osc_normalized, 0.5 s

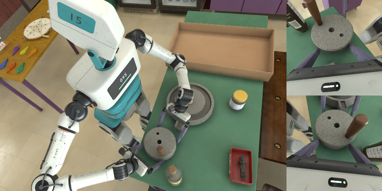R 354 -181 35, 9 61 -79, 99 -16 0, 128. L 376 -31 35, -11 -61 -78, -99 15 2, 128. Base. Camera 621 -327 1083, -41 35 -84, 83 54 -18

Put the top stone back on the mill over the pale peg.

[0.004, 0.000, 0.083, 0.012, -0.002, -0.003, -1.00, 0.001, -0.007, 0.078, 0.000, 0.000, 0.000, -1.00, 0.000, 0.000, 0.000]
